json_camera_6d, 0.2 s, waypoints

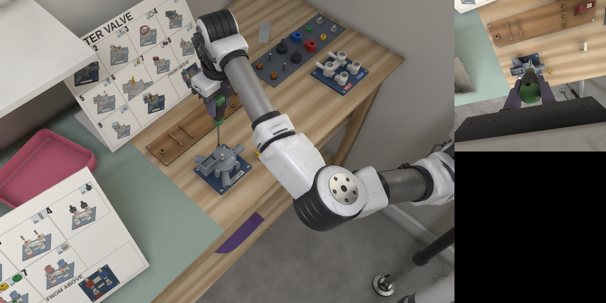R -22 -105 915, -1 53 85, 72 -59 38, 31. Base. Camera 931, 0 -55 -84
{"arm": {"position": [-0.022, -0.105, 0.915], "rotation": [-0.699, -0.609, 0.375, 0.715, -0.586, 0.382], "gripper": 0.031}, "base": [0.000, 0.000, 0.000]}

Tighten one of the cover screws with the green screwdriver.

{"arm": {"position": [-0.024, -0.101, 0.919], "rotation": [-0.239, -0.822, 0.517, 0.971, -0.205, 0.124], "gripper": 0.022}, "base": [0.000, 0.000, 0.000]}
